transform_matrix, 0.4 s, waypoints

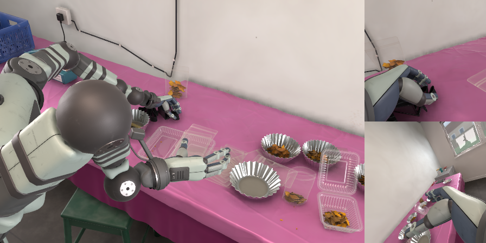R 486 -83 349, 62 78 -13, 79 -62 5, 81, tips 13 -10 103, 18 89 104, 3 90 105, -11 90 102. L 544 516 27, 56 -29 -78, -63 -76 -17, 24, tips 13 -17 105, 17 -54 106, 4 -52 105, -10 -54 102. Camera 308 -646 843, 18 79 -59, 98 -21 1
right matrix: 0.041 0.786 0.617 0.486 0.138 -0.616 0.776 -0.083 0.990 0.054 -0.134 0.349; gripper: 0.081; thumb: 0.013 -0.010 0.103; index: 0.018 0.089 0.104; middle: 0.003 0.090 0.105; ring: -0.011 0.090 0.102
left matrix: 0.545 -0.627 0.557 0.544 -0.581 -0.761 -0.289 0.516 0.605 -0.166 -0.779 0.027; gripper: 0.024; thumb: 0.013 -0.017 0.105; index: 0.017 -0.054 0.106; middle: 0.004 -0.052 0.105; ring: -0.010 -0.054 0.102

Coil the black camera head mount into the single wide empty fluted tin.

right matrix: 0.040 0.786 0.617 0.486 0.137 -0.616 0.776 -0.083 0.990 0.054 -0.133 0.349
left matrix: 0.538 -0.626 0.564 0.543 -0.574 -0.762 -0.298 0.516 0.617 -0.163 -0.770 0.027; gripper: 0.005; thumb: 0.013 -0.028 0.105; index: 0.017 -0.044 0.106; middle: 0.004 -0.044 0.105; ring: -0.010 -0.045 0.102
